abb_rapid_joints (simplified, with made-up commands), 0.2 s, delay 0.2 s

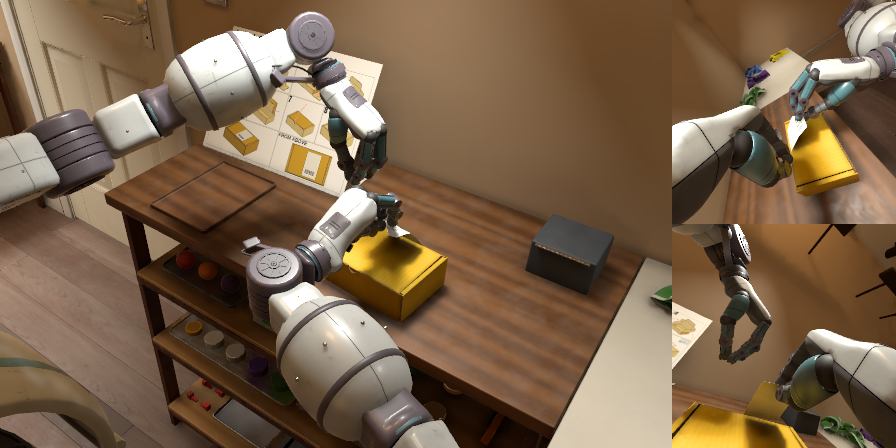R joints 75 33 -72 113 -37 -83 93, 810 -61 993, 84 -7 -54, 51 -24 83, 0, tips 21 49 153, 30 64 155, 5 67 154. L joints 97 19 -51 61 87 -86 -52, 880 42 1013, -1 0 -100, -7 100 1, 0, tips 21 -50 153, 30 -65 154, 6 -63 154. Torso joints 447. Base. Camera 56 -507 1624, 66 47 -59, 59 -81 1
T_ROB_R: MoveAbsJ [75.4,33.5,-71.6,112.5,-36.7,-82.8,93.3], v10, fine, tool0;
T_ROB_R: g_MoveTo 0.0;
T_ROB_R: Set_thumb [21.5,48.7,153.1];
T_ROB_R: Set_index [29.7,64.4,154.9];
T_ROB_R: Set_middle [5.4,67.2,154.1];
T_ROB_L: MoveAbsJ [97.4,19.5,-50.5,61.1,87.2,-86.2,-51.9], v10, fine, tool0;
T_ROB_L: g_MoveTo 0.0;
T_ROB_L: Set_thumb [21.0,-50.0,152.5];
T_ROB_L: Set_index [30.2,-64.8,154.4];
T_ROB_L: Set_middle [5.6,-63.2,154.0];
Set_torso [446.5];
Set_base [0.0,0.0,0.0];

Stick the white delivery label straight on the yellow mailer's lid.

T_ROB_R: MoveAbsJ [75.3,34.5,-71.5,112.9,-36.3,-81.5,96.3], v20, fine, tool0;
T_ROB_R: Set_thumb [22.4,53.5,151.8];
T_ROB_R: Set_index [29.5,60.8,153.6];
T_ROB_R: Set_middle [5.5,65.3,153.3];
T_ROB_L: MoveAbsJ [96.9,19.2,-50.7,61.6,86.9,-85.7,-51.5], v50, fine, tool0;
T_ROB_L: g_MoveTo 0.5;
T_ROB_L: Set_thumb [21.3,-52.3,152.0];
T_ROB_L: Set_index [29.6,-62.7,153.5];
T_ROB_L: Set_middle [5.6,-63.0,154.0];
